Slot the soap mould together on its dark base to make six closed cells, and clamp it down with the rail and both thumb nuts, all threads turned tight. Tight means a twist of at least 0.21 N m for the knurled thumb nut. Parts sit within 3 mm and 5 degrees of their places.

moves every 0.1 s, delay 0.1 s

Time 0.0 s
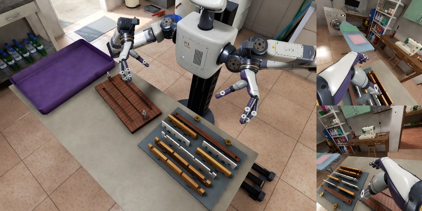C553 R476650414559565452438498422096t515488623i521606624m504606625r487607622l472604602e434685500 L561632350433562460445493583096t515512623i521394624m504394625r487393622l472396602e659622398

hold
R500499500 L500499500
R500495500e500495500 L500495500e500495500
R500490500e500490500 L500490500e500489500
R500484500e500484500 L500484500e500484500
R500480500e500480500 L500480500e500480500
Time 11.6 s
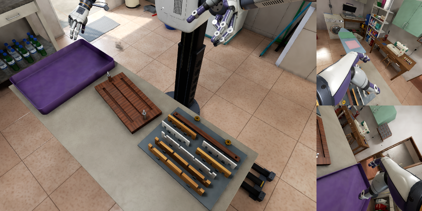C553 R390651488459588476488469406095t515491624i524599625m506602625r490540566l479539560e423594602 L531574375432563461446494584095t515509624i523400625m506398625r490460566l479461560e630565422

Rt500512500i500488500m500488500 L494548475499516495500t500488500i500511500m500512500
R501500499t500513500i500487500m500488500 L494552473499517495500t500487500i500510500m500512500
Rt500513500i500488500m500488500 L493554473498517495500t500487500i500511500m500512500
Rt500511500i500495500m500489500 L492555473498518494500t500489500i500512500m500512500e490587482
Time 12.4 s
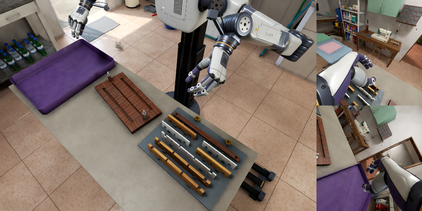C553 R390651488459588476488469406041t515518624i524574625m506575625r490540566l479539560e423594602 L526612358431571489486501599034t515478624i524430626m506429625r490460566l479461560e628616409

Rt500504500i500498500m500498500r500500499l500500499 L492553475498518494500t500498499i500503499m500503499r500500499l500500499
Rt499500500i500501500m500501500r500500501 L492553474498517494500t501490498i499505499m500505499r500500497l500500498
Rt499496501r500500501l500500501 L492554474498517495500t500499500i500499500m500501500r500500499l500501500
L492555474499518495500r500500501l500500501
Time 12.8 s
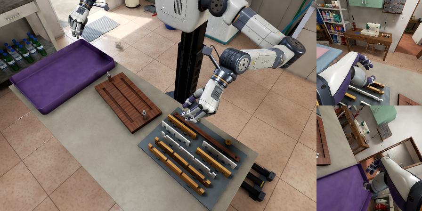C553 R390651488459588476488469406033t515523624i524571625m506572625r490540565l479539559e423594602 L522637347437577506514504599024t515473624i524435625m506433625r490460565l479461559e626623409

Rt500499500 L492554475499517494500l500500501
L492554475498517494500i500499500
L492555476498518494500
L493556477498518494500
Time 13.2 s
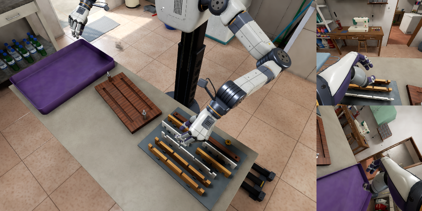C553 R390651488459588476488469406037t515521624i524572625m506573625r490540566l479539560e423594602 L520656339445581518535503594026t515474624i524433625m506433625r490460566l479461560e615635406

L493555479498518494500
L493556480497517494500
L493552484497515495500
L495545488498511496500
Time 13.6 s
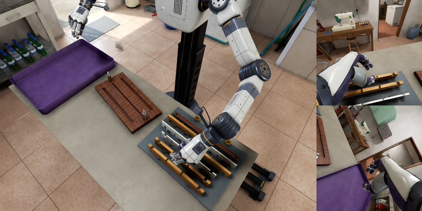C553 R390651488459588476488469406037t515521624i524572625m506573625r490540566l479539560e423594602 L517681329459586529560501580026t515474624i524433625m506433625r490460566l479461560e598644401

L498532493499506497500
L500521497
L501510499
hold
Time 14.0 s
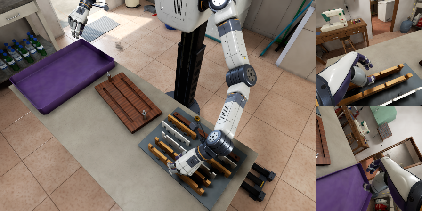C553 R390651488459588476488469406037t515521624i524572625m506573625r490540566l479539560e423594602 L515695326465588533568500573026t515474624i524433625m506433625r490460566l478461560e587647399

hold
hold
L500502500
L501504499
R500500500 L501509499
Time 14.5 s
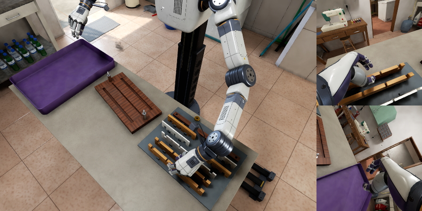C553 R390651488459588476488469406037t515521624i524572625m506573625r490540566l479539560e423594602 L516696326465588532568500574026t515474624i524433625m506433625r490460566l478461560e587647400

L502514499
L501521500
L501524500t500495500i500505500m500505500
L499522500
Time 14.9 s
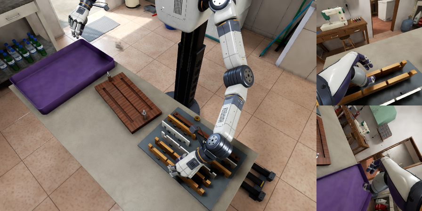C553 R390651488459588476488469406037t515521624i524572625m506573625r490540566l479539560e423594602 L516702326465588532568500574026t515474624i524433625m506433625r490460566l478461560e584649400

L500516500t500495500i500505500m500505500
L500509500t500496500i500505500m500505500
L500503500t500496500i500505500m500505500
Lt500496500i500505500m500505500
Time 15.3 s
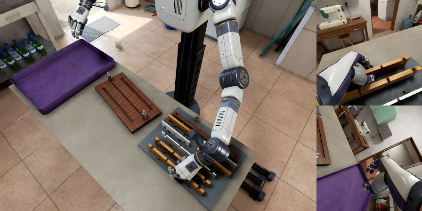C553 R390651488459588476488469406037t515521624i524572625m506573625r490540566l479539560e423594602 L516708326465588532568500573014t515468624i524439625m506439625r490460566l479461560e581650400

Lt500496500i500505500m501500500
Lt500497499i500502499m500502499
Lt501491497i499504498m500505497r500500498l500500498
Lt501485494i498507497m499508496r500500497l501500497
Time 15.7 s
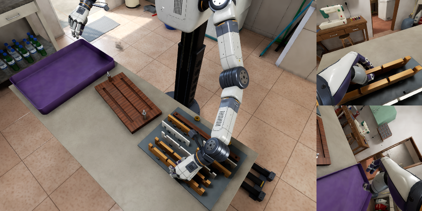C553 R390651488459588476488469406037t515521624i524572625m506573625r490540566l479539560e423594601 L516708326465588532568500574010t515466625i524442626m506441626r490460566l478461560e581650400

L500499500t502483494i498508497m500508496
L500493500m500509496r500500497l501499497
L500485500i499509497r500500497
L496475505500501500500l500500498
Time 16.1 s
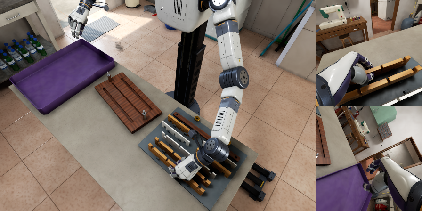C553 R390651488459588476488469406037t515521624i524572625m506573625r490540566l479539560e423594602 L516708326465588532568500574007t515464624i523442625m506442625r490460563l479461557e581650400

L489469513m499508497r500500497l500500498
L479470526500502500500
L470473536500502500500i498508497r500499497l500499498
L464480543500502500500e516502506
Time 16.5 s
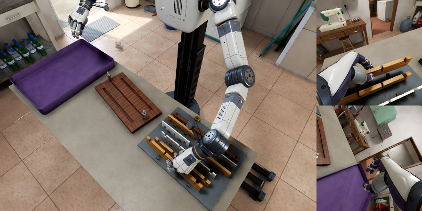C553 R390651488459588476488469406037t515521624i524572625m506573625r490540566l479539560e423594601 L512697331466588532569500573007t515465624i524443625m507442625r490460559l479460554e588650401

L462484545500502501500
L462489546501502501500r500499498l500499498
L462491546501502501500
L461493546500502500500
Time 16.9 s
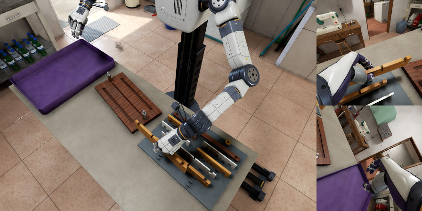C553 R390651488459588476488469406037t515521624i524572625m506573625r490540566l479539560e423595602 L498691348467588533571500571007t515465624i524443625m507442625r490459557l478459552e592651404

L462494546500502500500r499498499
L462496546500502500500
L462498546501502500500
L461499545501502500500
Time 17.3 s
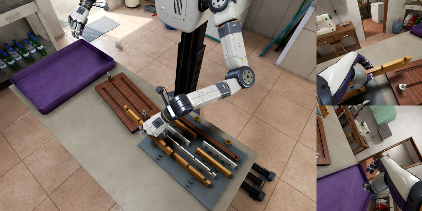C553 R390651488459588476488469406037t515521624i524572625m506573625r490540566l479539560e423594602 L482689367468588534572500569007t515465624i524443625m507442625r490457556l478458551e589655406

L461500545500502500500
L462502546500502501500
L462502546500502501500
L462504547500502500500
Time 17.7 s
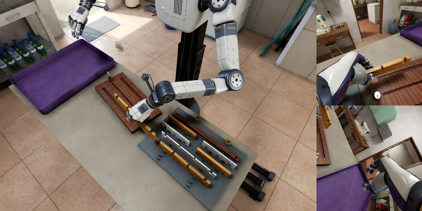C553 R390651488459588476488469406037t515521624i524572625m506573625r490540566l479539560e423595602 L467689385468588535574500567007t515465624i524443625m507442625r490457556l478458551e579661408

L462504546500502500500
L462506546500502500500
L463508544500502500500
L467511540500502500500
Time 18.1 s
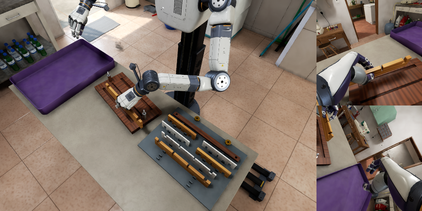C553 R390651488459588476488469406037t515521624i524572625m506573625r490540566l479539560e423595601 L454690401469588536576500565007t515465624i524443625m507442625r490457556l478458551e566667414

L472513533500502500500
L482513521
L491512511e494502505
L498508503
